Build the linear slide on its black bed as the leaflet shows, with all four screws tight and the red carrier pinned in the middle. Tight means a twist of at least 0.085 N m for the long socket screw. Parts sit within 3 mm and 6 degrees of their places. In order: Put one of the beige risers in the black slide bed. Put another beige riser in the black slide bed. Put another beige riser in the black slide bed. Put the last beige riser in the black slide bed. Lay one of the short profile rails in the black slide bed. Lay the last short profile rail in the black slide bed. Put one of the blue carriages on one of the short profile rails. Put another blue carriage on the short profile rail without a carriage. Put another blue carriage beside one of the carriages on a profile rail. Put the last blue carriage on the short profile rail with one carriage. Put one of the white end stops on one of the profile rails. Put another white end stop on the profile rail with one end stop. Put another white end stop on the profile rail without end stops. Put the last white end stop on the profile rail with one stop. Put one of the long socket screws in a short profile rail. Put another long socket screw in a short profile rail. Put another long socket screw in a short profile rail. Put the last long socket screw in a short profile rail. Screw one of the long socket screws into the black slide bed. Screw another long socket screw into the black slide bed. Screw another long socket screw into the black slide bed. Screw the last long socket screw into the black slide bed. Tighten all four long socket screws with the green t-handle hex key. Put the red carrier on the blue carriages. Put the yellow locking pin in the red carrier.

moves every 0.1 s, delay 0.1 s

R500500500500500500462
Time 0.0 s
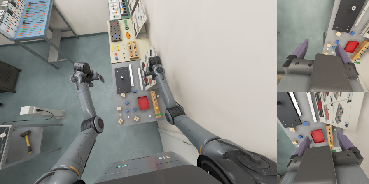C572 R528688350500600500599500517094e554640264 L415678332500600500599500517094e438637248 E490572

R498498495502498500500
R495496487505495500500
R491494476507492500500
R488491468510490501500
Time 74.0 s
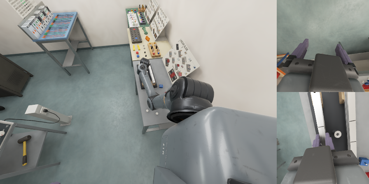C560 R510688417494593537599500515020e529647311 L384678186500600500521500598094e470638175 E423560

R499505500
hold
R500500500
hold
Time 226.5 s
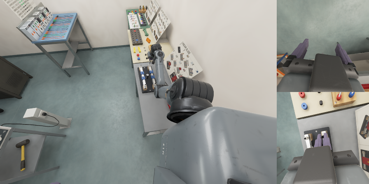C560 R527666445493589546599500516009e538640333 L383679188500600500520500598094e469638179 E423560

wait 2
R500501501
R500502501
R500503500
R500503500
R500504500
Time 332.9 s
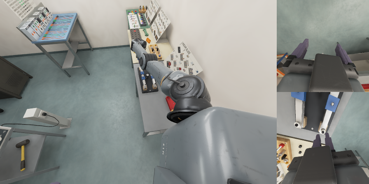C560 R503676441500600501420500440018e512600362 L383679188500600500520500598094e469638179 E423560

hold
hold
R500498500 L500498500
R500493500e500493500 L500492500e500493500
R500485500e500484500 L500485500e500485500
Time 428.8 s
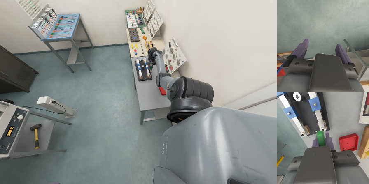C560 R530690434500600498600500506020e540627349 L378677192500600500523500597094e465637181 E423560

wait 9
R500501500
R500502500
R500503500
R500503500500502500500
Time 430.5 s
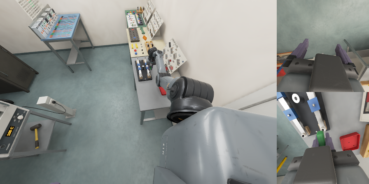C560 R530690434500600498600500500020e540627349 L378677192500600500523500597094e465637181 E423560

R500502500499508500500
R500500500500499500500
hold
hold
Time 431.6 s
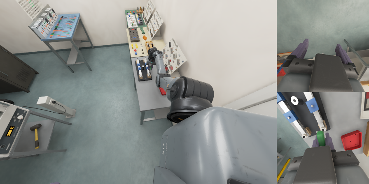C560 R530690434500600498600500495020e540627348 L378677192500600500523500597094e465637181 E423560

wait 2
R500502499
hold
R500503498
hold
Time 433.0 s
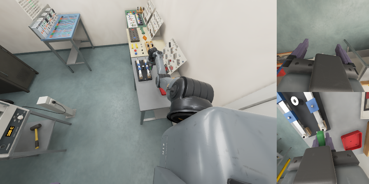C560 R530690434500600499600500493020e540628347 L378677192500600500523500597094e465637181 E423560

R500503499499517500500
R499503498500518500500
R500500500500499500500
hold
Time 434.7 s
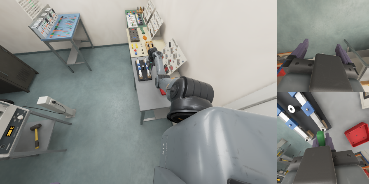C560 R530690434500600499596500472020e539629347 L378677192500600500523500597094e465637181 E423560

R500500500500500500500
hold
hold
hold
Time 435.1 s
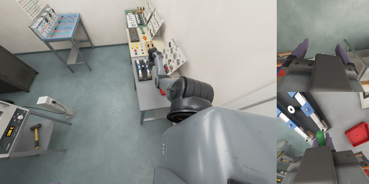C560 R533691433500600499596500473020e542630346 L384678189500600500521500598094e470638179 E423560

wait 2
R500498500500499500500
R500495500500498500500
R499489500
R497484500499498500500
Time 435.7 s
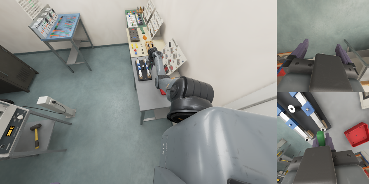C560 R533689433500600499597500474020e542630346 L384678189500600500521500598094e470638179 E423560

R489488498500493500500
R480494496500488500500
R473497495500485500500
R470498495500483500500
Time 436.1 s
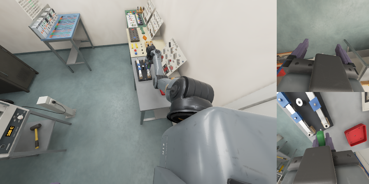C560 R525685432500600499600500490020e538630346 L384678189500600500521500598094e470638179 E423560

R470499495500482500500
R471500495500483500500
R475501496500486501500
R480501497500489501500
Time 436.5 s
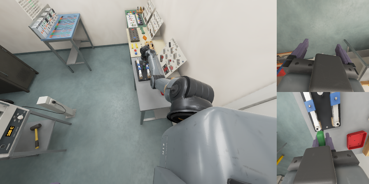C560 R512685430500600499599500516020e533629346 L384678189500600500521500598094e470638179 E423560

R486501498500492500500
R492501498501495500500
R496500499
R499500500500499500500
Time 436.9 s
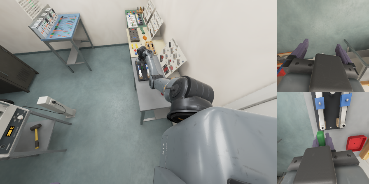C560 R505684430500600500597500523020e528628346 L378677192500600500523500597094e465637181 E423560

hold
hold
hold
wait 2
R501505500
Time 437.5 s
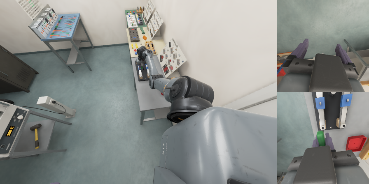C560 R508685429500600500597500524020e532629346 L384678189500600500521500598094e470638179 E423560

R501510500
R501509500
R500506501
hold
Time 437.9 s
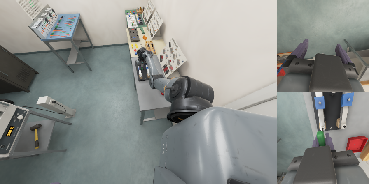C560 R508688429500600500597500524020e533629346 L384678189500600500521500598094e470638179 E423560

hold
hold
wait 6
R500499500
hold
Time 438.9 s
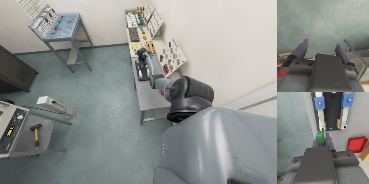C560 R508689429500600500597500524020e533629346 L384678189500600500521500598094e470638179 E423560

R500499500
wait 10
R500501500
R500502500
R500502500
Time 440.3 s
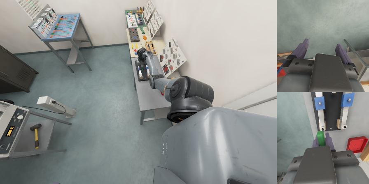C560 R505688430500600500597500523020e530628347 L378677192500600500523500597094e465637181 E423560

R500501500
R500501500
R500502500
R500502500
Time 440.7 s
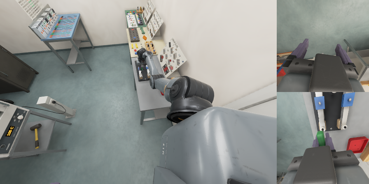C560 R505689430500600500597500523020e530628347 L378677192500600500523500597094e465637181 E423560

R500502500
hold
R501502500
R501502500500500500500
R500500500
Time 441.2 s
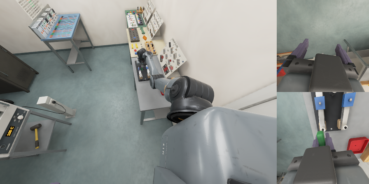C560 R505689430500600500597500523020e530628347 L378677192500600500523500597094e465637181 E423560

hold
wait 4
R500501500
R500502500
hold
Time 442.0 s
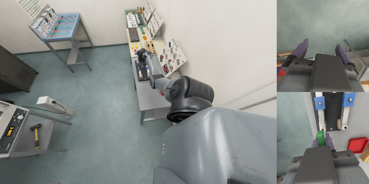C560 R505689430500600500597500523020e530628347 L378677192500600500523500597094e465637181 E423560

hold
R500502499
hold
hold
hold
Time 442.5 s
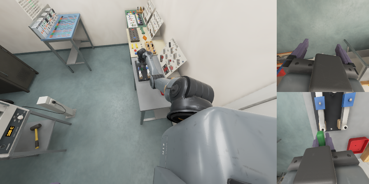C560 R505689430500600500597500523020e530628347 L378677192500600500523500597094e465637181 E423560

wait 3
R500503500
hold
R500502500
hold
R500502499
hold
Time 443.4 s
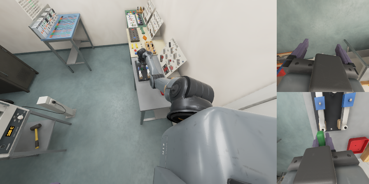C560 R505689430500600500597500523020e530628347 L378677192500600500523500597094e465637181 E423560

hold
R500502498
hold
hold
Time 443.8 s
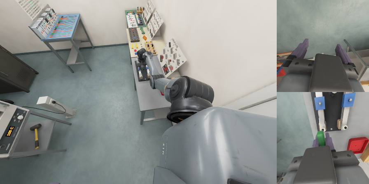C560 R505689430500600501597500523020e530628346 L378677192500600500523500597094e465637181 E423560

hold
R499503499
hold
R500503498
hold
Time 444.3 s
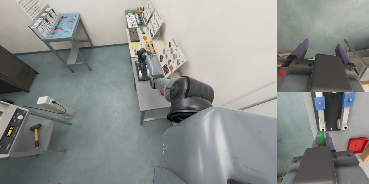C560 R505689430500600500597500523020e530628347 L378677192500600500523500597094e465637181 E423560

hold
R501502499
hold
hold
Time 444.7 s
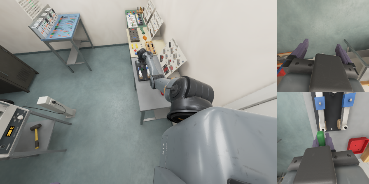C560 R505689430500600500597500523020e530628347 L378677192500600500523500597094e465637181 E423560

R501503499
hold
hold
R500502498
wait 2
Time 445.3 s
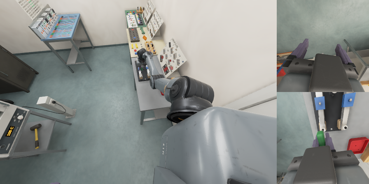C560 R505689430500600501597500523020e530628346 L378677192500600500523500597094e465637181 E423560

hold
R500503499
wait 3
R500500499
R500499499
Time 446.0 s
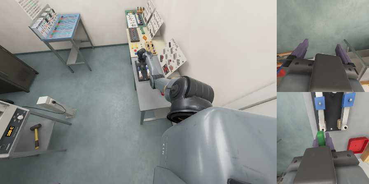C560 R505689430500600500597500523020e530628347 L378677192500600500523500597094e465637181 E423560

R500498500
R500498500
R500498500
hold
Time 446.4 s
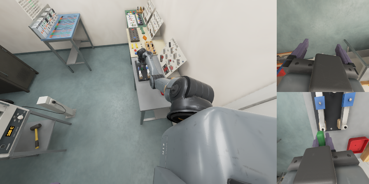C560 R508689429500600500597500524020e533629346 L384678189500600500521500598094e470638179 E423560

hold
R500499501
hold
hold
hold
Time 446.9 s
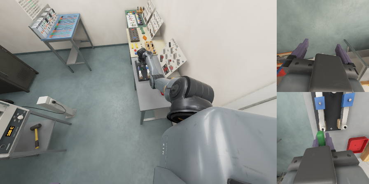C560 R508689429500600500597500524020e533629346 L384678189500600500521500598094e470638179 E423560

hold
R500500500
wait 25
R501500500
hold
hold
hold
hold
R500502500
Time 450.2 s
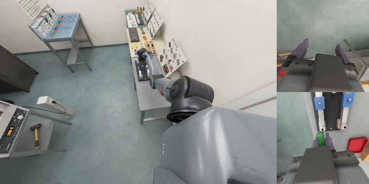C560 R508689429500600500597500524020e533629346 L384678189500600500521500598094e470638179 E423560

R499503500
R500502500
R500503500
hold
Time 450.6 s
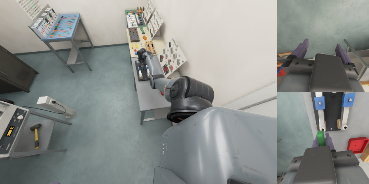C560 R505689430500600500597500523020e530628347 L378677192500600500523500597094e465637181 E423560

hold
R500502499501500500500
R500500500500500500500
hold
hold
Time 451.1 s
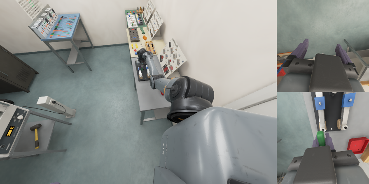C560 R505689430500600500597500523020e530628347 L378677192500600500523500597094e465637181 E423560

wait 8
R500501500
R500502500
R500503500
R500503500500502500500
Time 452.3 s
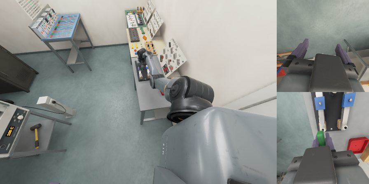C560 R505689430500600500597500523020e530628347 L378677192500600500523500597094e465637181 E423560

R500502500500505500500
R500502498501507500500
R500502498501508500500
R500502499500508500500
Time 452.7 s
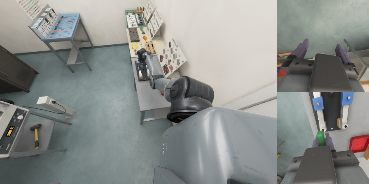C560 R505689430500600501599500514020e530629346 L378677192500600500523500597094e465637181 E423560

R500502500499508500500
R500502500499508500500
R500503499500508500500
R500502499500508500500
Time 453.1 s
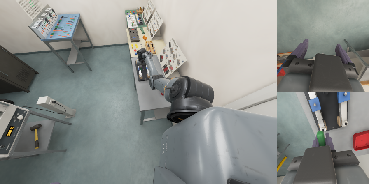C560 R505689430500600500600500502020e529629346 L378677192500600500523500597094e465637181 E423560

R500502499500508500500
R500502499500508500500
R500503499500508500500
R500503499500508500500
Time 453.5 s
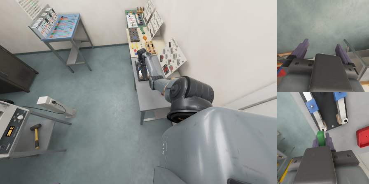C560 R505689430500600500599500490020e529629345 L378677192500600500523500597094e465637181 E423560

R500502499500508500500
R500502499500508500500
R500502499500508500500
R500503499500508500500
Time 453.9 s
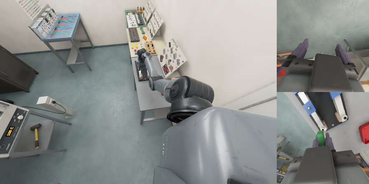C560 R505689430500600500597500478020e528630344 L378677192500600500523500597094e465637181 E423560

R500502499500508500500
R500502499500508500500
R500502499500508500500
R500502499500508500500
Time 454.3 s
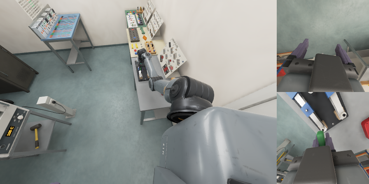C560 R505689430500600500594500467020e528630344 L378677192500600500523500597094e465637181 E423560

R500502499500508500500
R500501500499508500500
R500502500499508500500
R500500499501497500500
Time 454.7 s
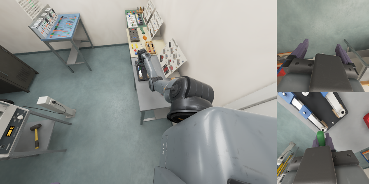C560 R505690430500600499589500454020e528630344 L378677192500600500523500597094e465637181 E423560

hold
hold
hold
R500500500499500500500
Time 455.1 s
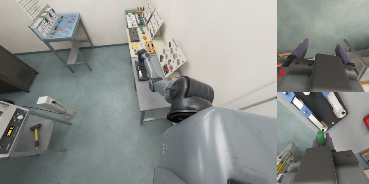C560 R505690430500600501591501460020e528631343 L378677192500600500523500597094e465637181 E423560

hold
R500502500
R500503500
R500504500
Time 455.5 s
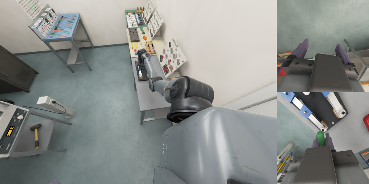C560 R505690430500600500592500460020e528631344 L378677192500600500523500597094e465637181 E423560

R500503499
hold
hold
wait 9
R500502498500504500500
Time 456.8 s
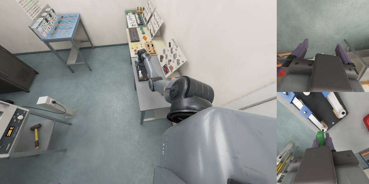C560 R505690430500600500591500460020e528631343 L378677192500600500523500597094e465637181 E423560

R500503498500511500500
R500503498500516500500
R500503499499518500500
R500503499499518500500
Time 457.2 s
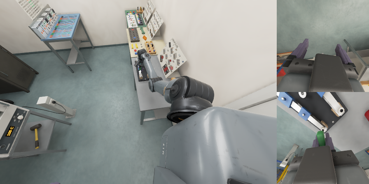C560 R505690430500600501583500444020e528631343 L378677192500600500523500597094e465637181 E423560

R500503499500518500500
R500503499500519500500
R500500499500499500500
hold
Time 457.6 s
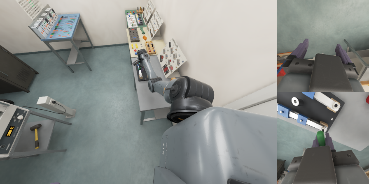C560 R505690430500600500568500427020e527632342 L378677192500600500523500597094e465637181 E423560

hold
hold
hold
R500500500500501500500
R500500500500503500500
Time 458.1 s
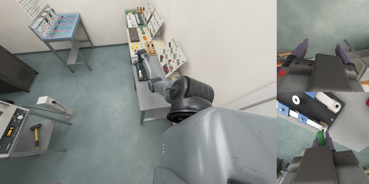C560 R505690430500600501573500432020e527632342 L378677192500600500523500597094e465637181 E423560

R500500500500503500500
R500500500499502500500
R500500500499502500500
R500500500500503500500
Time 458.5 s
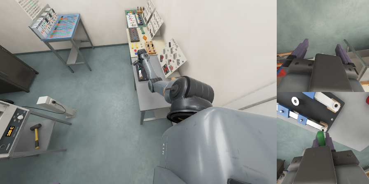C560 R505690430500600500571500429020e527631342 L378677192500600500523500597094e465637181 E423560

R500500500500503500500
R500500500500503500500
R500500500500503500500
R500500500500503500500
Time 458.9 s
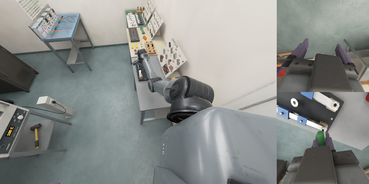C560 R508691429500600500569500427020e531632342 L384678189500600500521500598094e470638179 E423560

R500500500500503500500
R500500500500500500500
hold
hold
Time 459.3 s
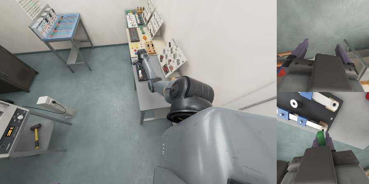C560 R508691429500600500567500426020e531632341 L384678189500600500521500598094e470638179 E423560

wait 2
R500497500500499500500
R500494500500497500500
R500489501500495500500
R500485504499493500500
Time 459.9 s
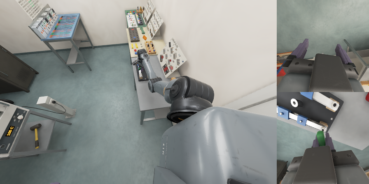C560 R508690429501600501569500428020e531633341 L384678189500600500521500598094e470638179 E423560

R499491507499484500500
R499496508500473500500
R499498510500468500500
R499498511500467500500
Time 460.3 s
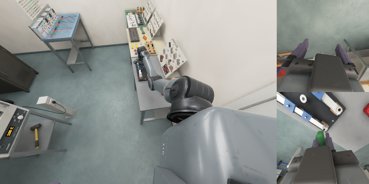C560 R505685433501600500588500452020e527628347 L378677192500600500523500597094e465637181 E423560

R499497512500467501500
R499497511500468501500
R499497510500472500500
R500498508500477500500
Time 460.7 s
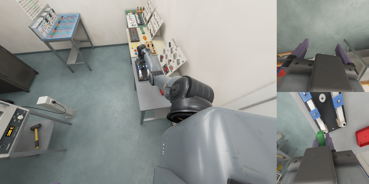C560 R505684438500600500600500494020e528623352 L378677192500600500523500597094e465637181 E423560

R500498505500484500500
R500499503500490500500
R499500502500495500500
hold
